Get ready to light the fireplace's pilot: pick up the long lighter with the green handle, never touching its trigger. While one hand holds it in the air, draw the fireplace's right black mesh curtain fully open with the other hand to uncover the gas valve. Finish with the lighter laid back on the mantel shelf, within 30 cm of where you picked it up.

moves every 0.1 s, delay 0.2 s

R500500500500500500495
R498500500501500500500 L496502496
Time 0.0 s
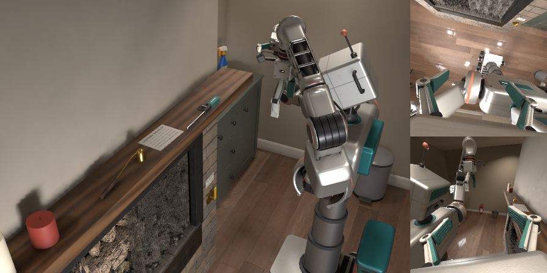C533 R575674662477511403404479520144e608749733 L567677566500600500547500588144e585658497

R494501499502501499482 L490506490501501501490
R488502498505502498500 L481511482503502502500
R482504497507504497486 L473516476504503504492
R476506496509505496500 L465522471506504505500
R472507496511506495487 L459528468506504506491e473538460
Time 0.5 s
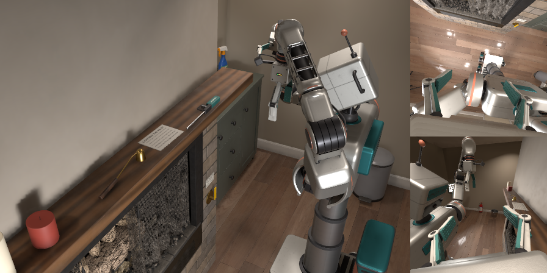C533 R573675662476515404404480520122e608747734 L563679562499600502548499588130e584660494

R468509496513506494500 L455533468507504506500
R464511495515507494487 L452537469508505507492
R461513495516508494500 L450540473508505507500
R461514496516508494487 L450542476508505508491
R462515497516509493500 L450543481508504509500
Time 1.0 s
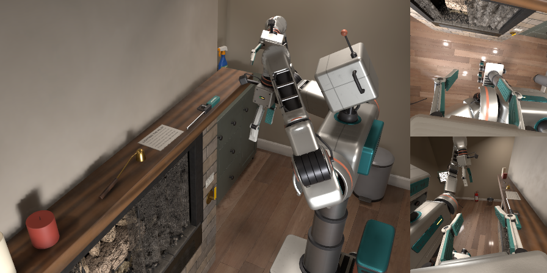C533 R559679660470535411405483525087e608733735 L544693549490599513554494584108e571679476

R462516497516509493487 L450545485509504509492
R463517496516509493500 L450546488509504509500
R463518495516508494487 L450547491510505509491
R464519496516508494500e492469482 L450548494510505510500
R464520497516508494495e490470479 L451549497510504510492
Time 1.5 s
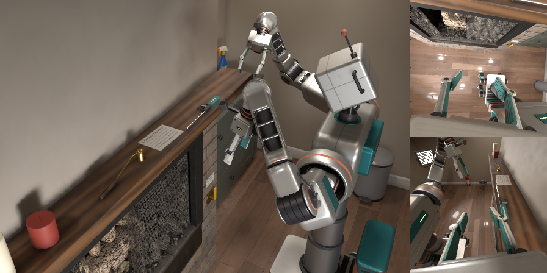C533 R545685658466554423406486532058e607721732 L526709542481595525560491580086e563698466

R464521497516508493500 L451549500510504510500
R465522497517509493500 L451549502510504510491
R467522497516508494500 L451549504510504511500
R470521497515508495500 L452550505510503511492
R473519498513507495500 L452550507511503512500e497573506
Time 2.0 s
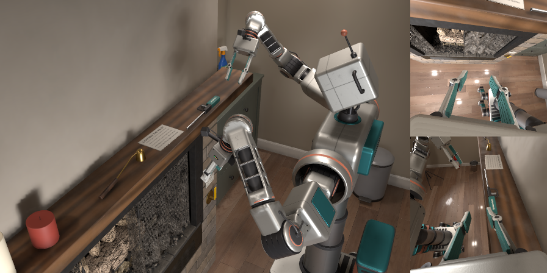C533 R529694656466575443409487539044e603706721 L503731542470586541567488573063e554732461

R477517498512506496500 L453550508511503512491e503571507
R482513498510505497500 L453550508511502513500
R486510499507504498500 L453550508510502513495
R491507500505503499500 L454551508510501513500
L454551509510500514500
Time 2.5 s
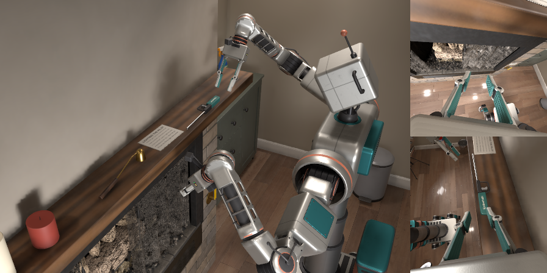C533 R520701655466585458411486544044e600699712 L484752545459573555572488569040e555760464

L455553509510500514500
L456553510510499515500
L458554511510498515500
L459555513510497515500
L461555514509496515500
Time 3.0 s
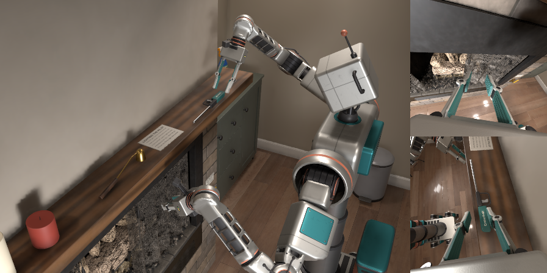C533 R519702655466586461412486545044e599699711 L466773549447555565574493567040e560786474

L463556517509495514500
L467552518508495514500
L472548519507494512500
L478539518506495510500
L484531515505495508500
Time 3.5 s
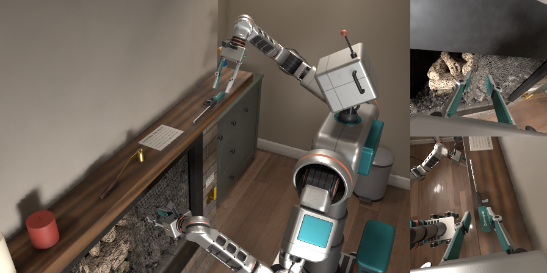C533 R519702656466586461412486545044e599699711 L452792555436537567572498569040e566804488

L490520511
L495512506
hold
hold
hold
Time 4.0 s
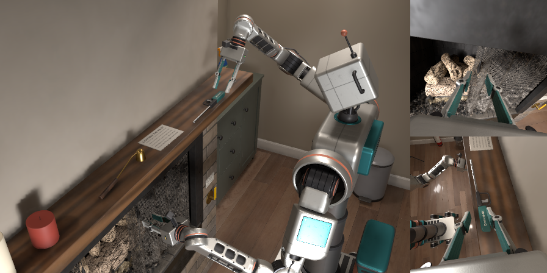C533 R519702656466586461412486545044e599699711 L447803560430528566568500573040e570814501

hold
R501501506
R502502514
R502508522
R500514524
R497520515
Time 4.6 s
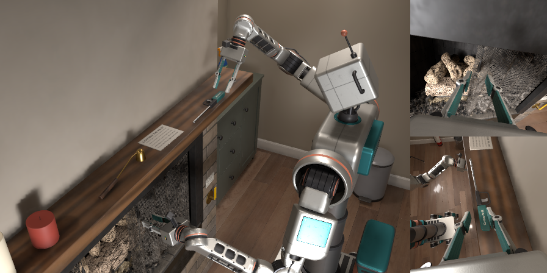C533 R519702657466586461412485545044e600699712 L447803560430528566568500573040e570814501

R494523503 L499500500
R493521496
R494517494
R496510496
hold
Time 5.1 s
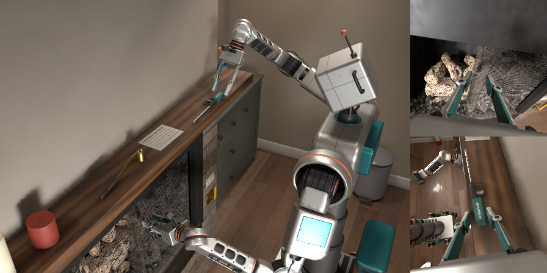C533 R518710662466586461412486545044e600705717 L447803560430528566568500573040e570814501

hold
hold
hold
hold
R500500500500500499460
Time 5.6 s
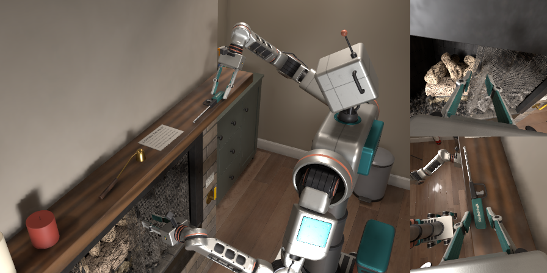C533 R517712661466586461412486545044e600706717 L447803560430528566568500573040e570814501

R500500500500500499460
R500500500500500500460
R500500500500500500469
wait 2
R501498500 L499501501500500500497
R502493500 L496502504
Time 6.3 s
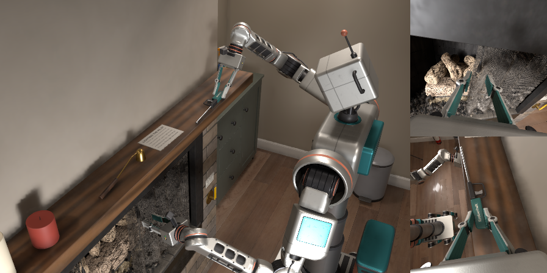C533 R517711661467586461412486545028e600705717 L447803560430528566568500573040e570814501

R505485500 L493504507500500500496
R508478500 L489506511
R514472500 L485508514
R522467500e510482500 L482510517
R527466501 L482510518
R530469502 L483509517
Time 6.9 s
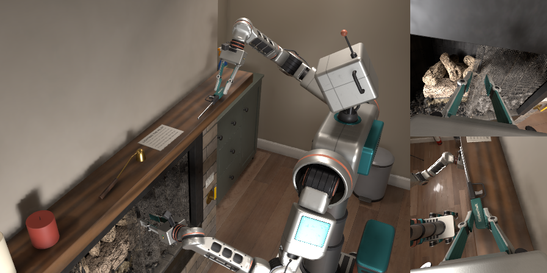C533 R520704661467586461412486545028e602700716 L443805564430528566568500573036e566814505

R527475501 L486507514
R522483500 L488505511
R515489500 L491504509
L492503507
L494502505
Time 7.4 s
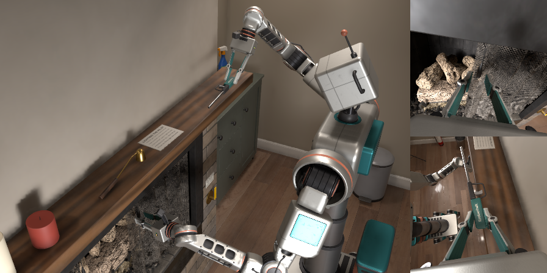C533 R530694661466586461412486545028e606695717 L437808569430528566569500573036e562814510

hold
hold
L500500501
hold
hold
